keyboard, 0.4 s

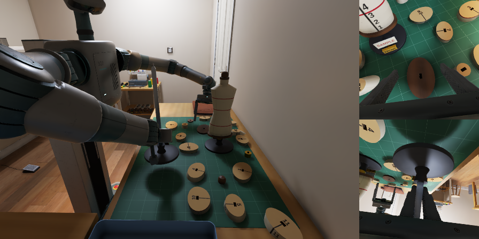R -89 384 676, 6 56 83, -100 3 5, 16. L 151 458 1043, -17 83 -53, -95 0 30, 112. Base. Camera 528, -1 40 92, 100 2 0

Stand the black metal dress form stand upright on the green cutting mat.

R> d1 f21 s13 i2 e12 j1 x16
